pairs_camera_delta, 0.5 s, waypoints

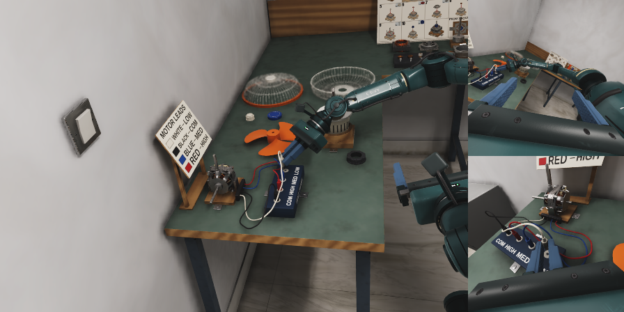R 149 10 1272, -70 71 4, -41 -44 80, 11. L 327 10 701, 16 -48 86, 92 -25 -32, 110. Base. Camera 781, -16 -83 -53

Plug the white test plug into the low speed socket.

R: position x=+8 y=+2 z=+0 rotation rx=+0.0 ry=+0.1 rz=+0.0 grip=-11 | L: position x=+0 y=+0 z=+0 | base forward=+0 left=+0 turn_left=+0.0
